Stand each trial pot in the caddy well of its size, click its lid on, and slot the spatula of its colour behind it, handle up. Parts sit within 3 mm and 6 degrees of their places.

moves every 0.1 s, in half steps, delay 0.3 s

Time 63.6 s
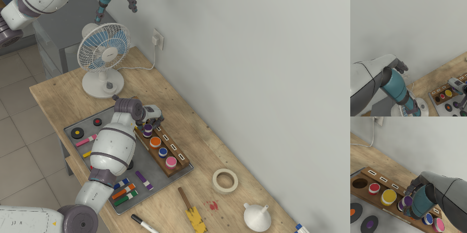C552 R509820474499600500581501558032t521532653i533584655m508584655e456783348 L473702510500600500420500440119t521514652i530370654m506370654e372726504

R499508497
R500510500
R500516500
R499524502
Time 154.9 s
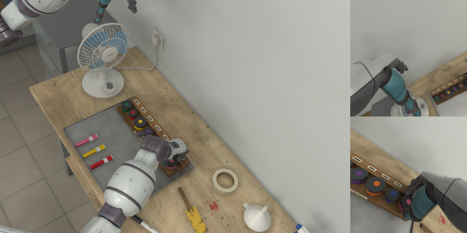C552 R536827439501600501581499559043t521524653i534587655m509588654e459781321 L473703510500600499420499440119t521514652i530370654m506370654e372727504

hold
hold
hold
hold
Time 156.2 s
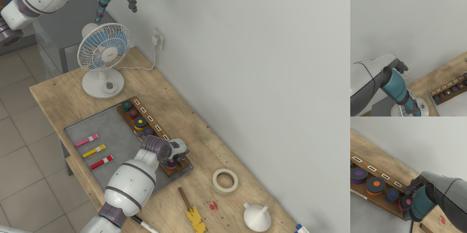C552 R537827439501600501581499559043t521524653i535587655m509588654e459781321 L473702510500600500420500440119t521514652i530370654m506370654e372726504

R500502500t501507499i500496499m500498499
Rt500501500i501500500m500499500
Rt500499500m500501500
Ri500501500
Rt500499500m500502500
Ri499502500
Rt500495500i499506500m500506500
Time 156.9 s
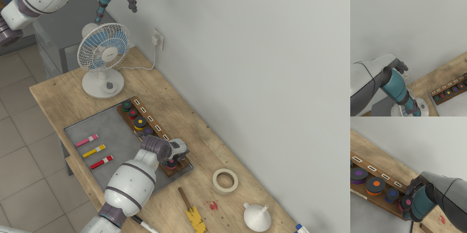C552 R537827439501600501581499558046t520521653i535588655m509589654e459781321 L473702510500600499420500440119t521514652i530370654m506370654e372726504

Rt501493500i499512500m500507501
Rt501496500i500509500
Rt501500500i500504500m500503500
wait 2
R500490500t500501500
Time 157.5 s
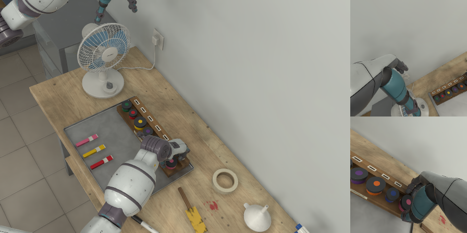C552 R536827439501600501581499559061t521516653i534598655m509597655e459781321 L473702510500600499420500440119t521514652i530370654m506370654e372726504

R500474500
R500458500
R500452500e514478497
R500452500
R500454500
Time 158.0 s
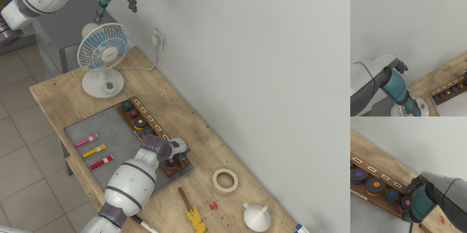C552 R536825439501600501581499559059t521518653i534598655m509597654e459780321 L473702510500600499420500440119t521514652i530370654m506370654e372726504

R497470501
R500484500
R500496500
hold
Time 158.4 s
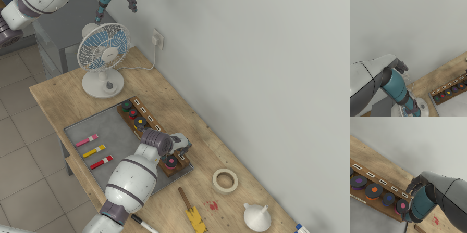C552 R536816438501600501581499558059t521518653i534598655m509598654e462776321 L473702510500600499420500440119t521514652i530370654m506370654e372726504

hold
hold
Rt500497501i498505501m499495498
Rt500487502i495515502m498475486
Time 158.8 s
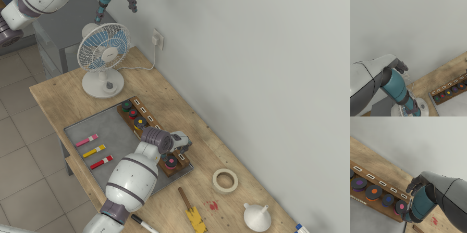C552 R536814439501600501581499559059t521518653i534598655m509598654e462776321 L473702510500600499420500440119t521514652i530370654m506370654e372726504

Rt500477501i494525500m498460462
Rt501476499i491521498m500464452
Rt500481497i492516496m501481459
Rm501498478
Rm501499489
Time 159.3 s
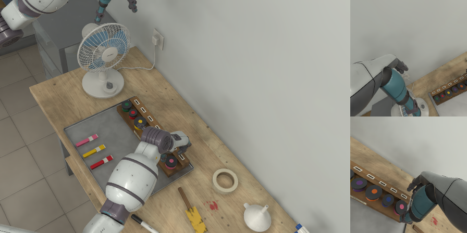C552 R536814439501600501581499559064t521510655i531608657m508582646e462776321 L473702510500600499420500440119t521514652i530370654m506370654e372726504

Rm500500494
R497500501t500505501i499499500
R486500501t500509501i499496501m500500498
R470500503t500512501i499492502
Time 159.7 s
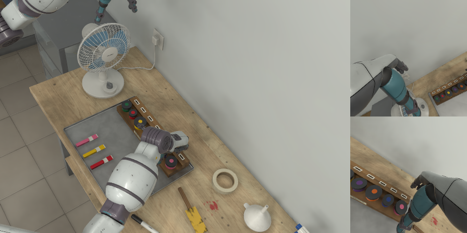C552 R536814439501600501581499559084t521487652i522629653m508555597e462776321 L473702510500600499420500440119t521514652i530370654m506370654e372726504

R456500503501506498500t500511500i500490501
R446500504502514497500t500511500i500489501
R434500504503524495500t500511500i500490500
R423500507506532494500t500511500i500490500
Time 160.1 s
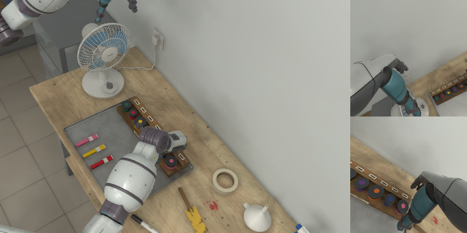C552 R534814439501600501581499558074t521495653i521625654m508554593e462776320 L473702510500600499420500440119t521514652i530370654m506370654e372726504

R415502509507538492500t500511500i500489500
R413502508510542492500t500511500i500489500e473540509
R413502508510542492500t500510500i500490500
R414502506511542490500t500509500i500490500
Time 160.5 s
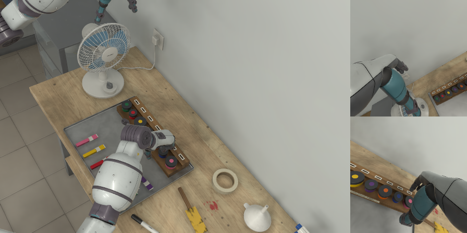C552 R521813440505600504589494546053t521509653i521611655m508554593e458782317 L473702510500600499420500440119t521514652i530370654m506370654e372726504

R413504508512542491500t500508500i501489500
R413504508514542492500t500508500i501489500
R413502508514542492500t500509500i501488500e461548542
R413504508515542490500t500509500i501489500e459546545
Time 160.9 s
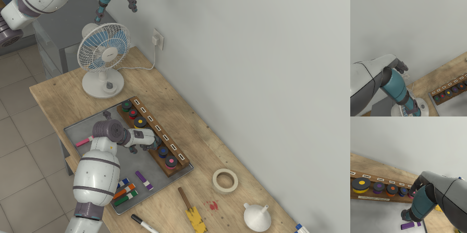C552 R504813441512599510597486517034t521521653i521598655m508554593e452791319 L473702510500600499420500440119t521514652i530370654m506370654e372726504

R415504509518542490500t500509500i501494500e455548547
R413506508520542491500t500503500i501495500e449550549
R416506507521540492500t500503500e445548548
R416508507522538490500t500501499i500496499e431554547
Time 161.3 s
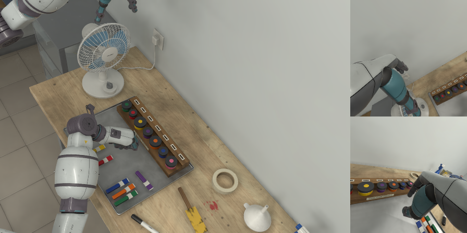C552 R488813443522596516597480487018t521531653i523584655m508554593e444801326 L473702510500600499420500440119t521514652i530370654m506370654e372726504

R418514508525538490500t501506498i501493498m500500497e387580551
R418522508527536491500t500499500i500499500m501500500e353594553
R420526508529536492500t500502500i500498500m500500499e351582545
R426528506530536490500t500505499i500496499m500500497e364562535
